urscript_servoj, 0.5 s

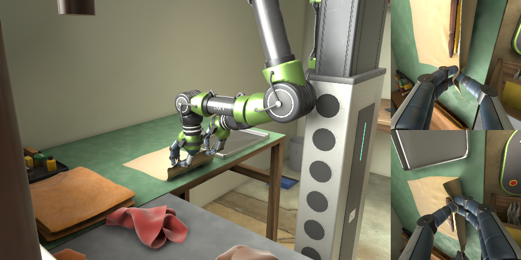R joints -71 -11 92 -70 -70 -88, 345 60 68, 48 -1 -88, -88 0 -48, 0, tips 0 -4 146, 12 5 147, -12 7 148. L joints 2 -28 115 0 -92 -2, 346 227 68, 57 0 -82, -82 0 -57, 0, tips 0 6 145, 12 -4 147, -12 -3 146. Torso joints 715. Base. Camera -468 974 534, 66 -69 -30, -72 -69 -1
servoj([-1.2434, -0.1886, 1.6016, -1.2271, -1.2185, -1.5423]) # right
rq_move(255) # right
set_thumb([0.000, -0.004, 0.146]) # right
set_index([0.012, 0.005, 0.147]) # right
set_middle([-0.012, 0.007, 0.148]) # right
servoj([0.0289, -0.4904, 2.0088, -0.0033, -1.6102, -0.0325]) # left
rq_move(255) # left
set_thumb([0.000, 0.006, 0.145]) # left
set_index([0.012, -0.004, 0.147]) # left
set_middle([-0.012, -0.003, 0.146]) # left
set_torso([0.715])
set_base([0.000, 0.000, 0.0000])

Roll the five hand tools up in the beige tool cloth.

servoj([-1.1506, -0.1737, 1.6516, -1.1238, -1.1607, -1.6751]) # right
set_thumb([0.000, 0.015, 0.136]) # right
set_index([0.012, -0.010, 0.140]) # right
set_middle([-0.012, -0.008, 0.141]) # right
servoj([0.0231, -0.4196, 1.9997, -0.0053, -1.7177, -0.0273]) # left
set_thumb([0.000, -0.011, 0.136]) # left
set_index([0.012, 0.011, 0.139]) # left
set_middle([-0.012, 0.008, 0.140]) # left
set_base([0.000, 0.000, -0.0001])
